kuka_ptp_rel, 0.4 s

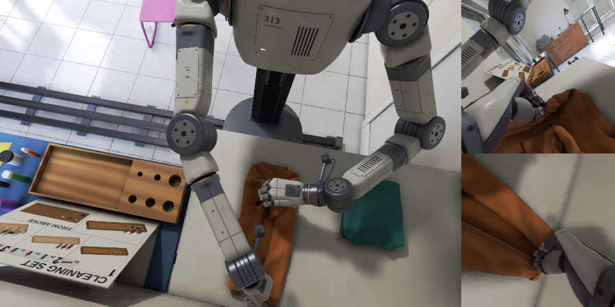R joints 72 -4 -77 33 68 -60 -45, 708 9 43, 18 -40 -90, 27 90 -34, 0, tips 13 44 124, 21 48 125, 3 52 125, -12 47 122, -28 49 109. L joints 27 38 -47 105 95 -50 -58, 440 21 60, 3 -46 -89, -6 88 -46, 0, tips 15 -37 125, 22 -50 126, 2 -48 126, -12 -47 122, -28 -49 109. Torso joints 689. Base. Camera 600 -39 893, -29 -8 -95, -19 98 -2

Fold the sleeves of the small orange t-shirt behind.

R: PTP_REL {A1 -0.13, A2 -4.00, A3 -0.40, A4 -6.17, A5 -0.64, A6 0.99, A7 -1.72}
L: PTP_REL {A1 -2.87, A2 0.43, A3 2.15, A4 -2.52, A5 4.74, A6 -0.45, A7 -6.88}
